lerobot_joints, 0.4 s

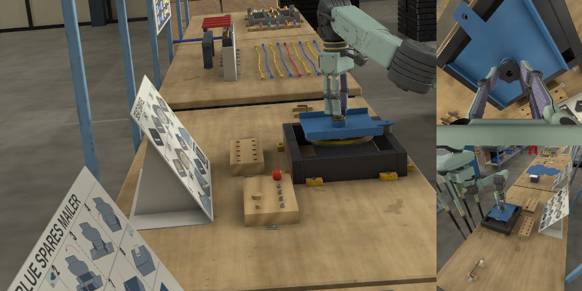R joints -48 102 68 120 68 102 146, 599 -91 148, 0 0 -100, 66 75 0, 42. Torso joints 619. Base. Camera 857 1699 614, 4 -96 -29, -100 -1 -9
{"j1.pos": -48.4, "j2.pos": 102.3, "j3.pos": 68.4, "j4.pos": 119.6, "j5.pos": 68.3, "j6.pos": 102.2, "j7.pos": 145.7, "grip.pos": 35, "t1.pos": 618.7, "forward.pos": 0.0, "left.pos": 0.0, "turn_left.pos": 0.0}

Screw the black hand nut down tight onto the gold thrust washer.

{"j1.pos": -48.3, "j2.pos": 102.2, "j3.pos": 68.4, "j4.pos": 119.6, "j5.pos": 68.3, "j6.pos": 102.2, "j7.pos": 145.9, "grip.pos": 48, "t1.pos": 618.7, "forward.pos": 0.0, "left.pos": -0.1, "turn_left.pos": 0.0}
